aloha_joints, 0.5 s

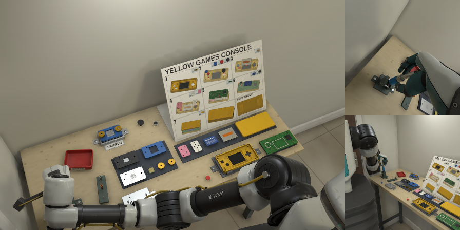R joints 39 12 69 -25 -93 64, 565 -427 938, 0 0 -100, 25 -97 0, 25, tips 15 27 125, 24 68 125, 6 67 125, -10 41 66, -22 39 60. Torso joints 381. Base. Camera 361 111 1993, -16 -57 -80, -97 22 4
[0.689, 0.207, 1.207, -0.438, -1.624, 1.123, 0.26, 0.015, 0.027, 0.125, 0.024, 0.068, 0.125, 0.006, 0.067, 0.125, -0.010, 0.041, 0.066, -0.022, 0.039, 0.060, 0.381, 0.000, 0.000, 0.000]

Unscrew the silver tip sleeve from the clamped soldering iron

[0.690, 0.207, 1.204, -0.438, -1.627, 1.119, 0.15, 0.015, 0.033, 0.125, 0.024, 0.063, 0.125, 0.006, 0.061, 0.125, -0.010, 0.041, 0.066, -0.021, 0.039, 0.060, 0.381, 0.000, 0.000, 0.000]
